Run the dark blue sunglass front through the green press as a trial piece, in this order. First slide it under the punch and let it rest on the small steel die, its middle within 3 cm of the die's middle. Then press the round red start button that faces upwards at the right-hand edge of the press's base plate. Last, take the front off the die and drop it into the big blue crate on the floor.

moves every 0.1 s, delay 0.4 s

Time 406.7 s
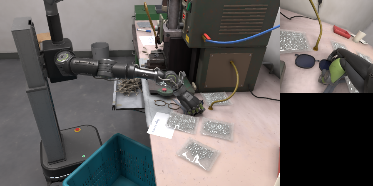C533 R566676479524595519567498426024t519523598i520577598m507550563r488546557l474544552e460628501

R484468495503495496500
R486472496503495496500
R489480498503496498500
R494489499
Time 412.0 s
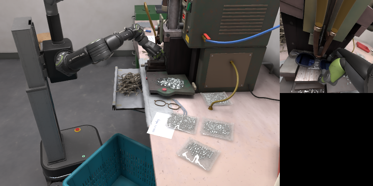C533 R525645571514594530591500459024t520523598i520577598m507550562r488548556l474545551e451604501

R499499501t499497500i499504499m500500505l500500503
Rm500499506r500500505l500499502
Rm500500506r500500503l500499505
Rm500500504l500499503
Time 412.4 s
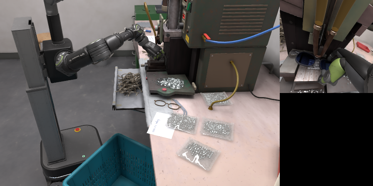C533 R525645571514595530591500459028t520520598i520580598m507550562r488547556l474545551e451604501

Rm500501503r500500504l500500504
R499495499
R498491496
R497490489
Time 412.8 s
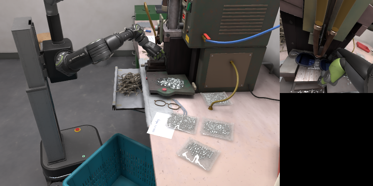C533 R525645571514595530591500459030t519519598i519582597m507550569r488547560l474544556e451604501

R496491481
R496494473
R496496467499499501500e490513475
R497500460499499504500e489517473
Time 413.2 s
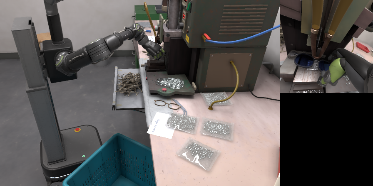C533 R524643569514594530591500459031t519519598i519582597m507550570r488546564l474544558e450604500

R498505455498498506500e488518474
R499508453498497508500e488518477
R499510451497497509500e489519480
R499509451497497509500e490518483
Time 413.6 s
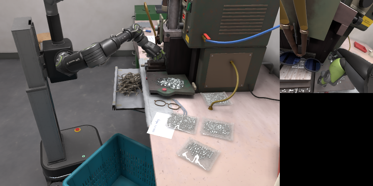C533 R523642552510595529591503460031t519519598i519582597m507550570r488546564l474544558e445609489

R499510452497497509500
R500514456498497508500
R501518460498498507500
R501523468498499505500
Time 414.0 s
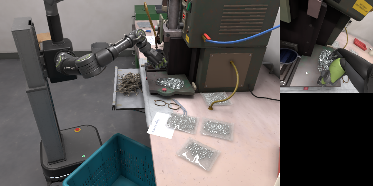C533 R523646534499596526592511463031t519519598i519582597m507550570r488546564l474544558e441617480

R501525477498499503500
R501521485
R501515491
R500508497
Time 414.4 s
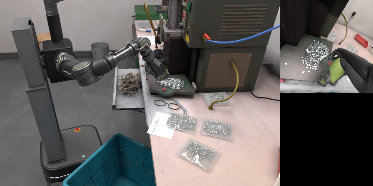C533 R523653517488596524592520466031t519519598i519582597m507550570r488546564l474544558e437623476

hold
hold
hold
R500500501
